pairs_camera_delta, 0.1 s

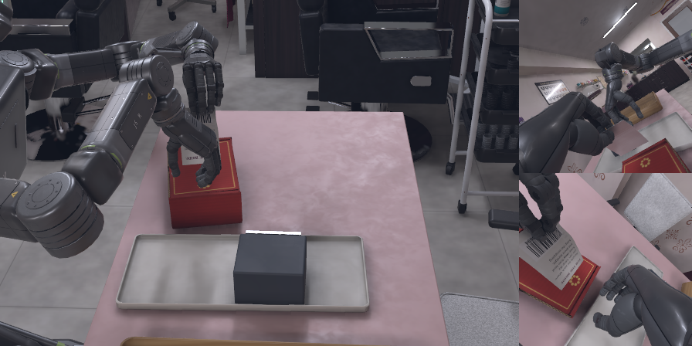R -132 -2 1421, -22 79 58, 97 12 21, 29, tips 15 25 124, 21 69 126, 4 69 125, -12 70 122, -27 72 109. L -124 -125 1510, 11 96 -26, -6 27 96, 0, tips 15 -39 124, 21 -51 125, 4 -52 125, -12 -48 121, -27 -49 109. Base. Camera 908, -3 -84 -54

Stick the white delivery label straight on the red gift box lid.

R: position x=+0 y=-2 z=+3 rotation rx=-0.2 ry=+0.0 rz=+0.0 grip=+1 thumb thumb_x=+0 thumb_y=+0 thumb_z=+0 index index_x=+0 index_y=+0 index_z=+0 middle middle_x=+0 middle_y=+0 middle_z=+0 ring ring_x=+0 ring_y=+0 ring_z=+0 little little_x=+0 little_y=+0 little_z=+0 | L: position x=+1 y=-2 z=+4 rotation rx=-0.1 ry=-0.1 rz=+0.0 thumb thumb_x=+1 thumb_y=-6 thumb_z=-3 index index_x=-1 index_y=+4 index_z=-2 middle middle_x=+1 middle_y=+1 middle_z=-2 ring ring_x=+1 ring_y=+1 ring_z=-1 little little_x=+0 little_y=+0 little_z=+0
